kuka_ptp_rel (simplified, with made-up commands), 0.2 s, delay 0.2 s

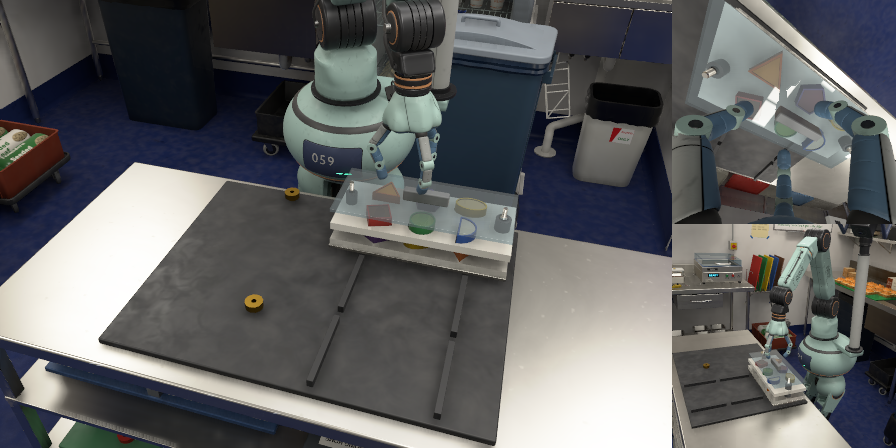R joints -31 14 116 -2 41 -62, 380 231 147, 8 7 -99, -8 99 6, 78, tips 0 -47 147, 40 24 147, -41 24 147. Torso joints 314. Base. Camera 1255 361 711, -76 -23 -61, -29 96 0

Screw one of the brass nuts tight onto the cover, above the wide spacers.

PTP_REL {A1 1.02, A2 -0.78, A3 1.21, A4 -0.16, A5 -0.14, A6 -0.90}
GRIP(64.1)
SET_thumb({thumb_x 0.0, thumb_y 11.7, thumb_z 0.0})
SET_index({index_x -10.5, index_y -6.8, index_z 0.4})
SET_middle({middle_x 10.1, middle_y -5.8, middle_z -0.4})
